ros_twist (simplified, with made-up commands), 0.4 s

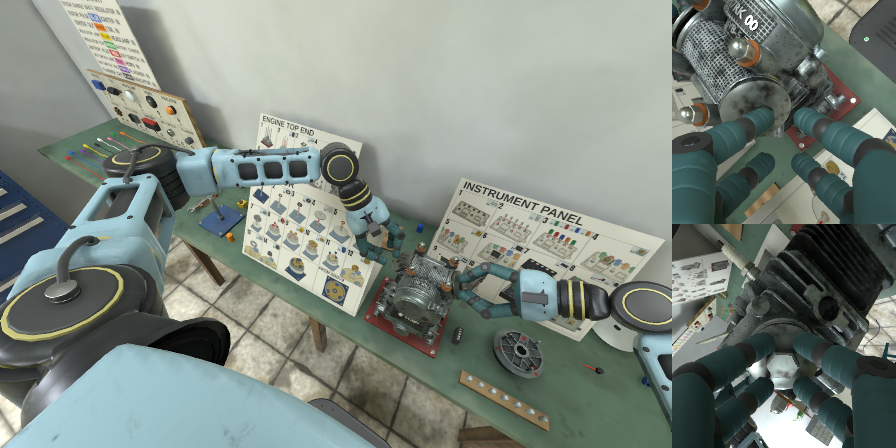R 452 -63 1014, -2 84 -54, -72 -39 -58, 11, tips 19 -13 131, 19 14 131, -19 14 131, -19 -15 131. L 443 111 1019, 1 -55 -84, -69 60 -41, 12, tips 19 14 131, 19 -14 131, -19 -14 131, -19 13 131. Base. Head 31 49. Camera 120 39 1466, 56 34 -75, 52 -85 0

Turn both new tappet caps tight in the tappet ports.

right_twist: {linear: {x: 0.002, y: -0.012, z: 0.010}, angular: {x: 0.02, y: -1.06, z: 0.68}}
right_gripper: {position: 0.012}
right_thumb: {thumb_x: 0.000, thumb_y: 0.000, thumb_z: 0.000}
right_index: {index_x: 0.000, index_y: 0.000, index_z: 0.000}
right_middle: {middle_x: 0.000, middle_y: 0.000, middle_z: 0.000}
right_ring: {ring_x: 0.000, ring_y: 0.003, ring_z: -0.001}
left_twist: {linear: {x: 0.033, y: -0.039, z: 0.025}, angular: {x: 0.00, y: 0.00, z: 0.00}}
left_gripper: {position: 0.013}
left_thumb: {thumb_x: 0.000, thumb_y: 0.000, thumb_z: 0.000}
left_index: {index_x: 0.000, index_y: 0.000, index_z: 0.000}
left_middle: {middle_x: 0.000, middle_y: 0.000, middle_z: 0.000}
left_ring: {ring_x: 0.000, ring_y: 0.000, ring_z: 0.000}
cmd_vel: {linear: {x: 0.000, y: 0.000}, angular: {z: 0.002}}
head: {pan: 0.00, tilt: 0.00}
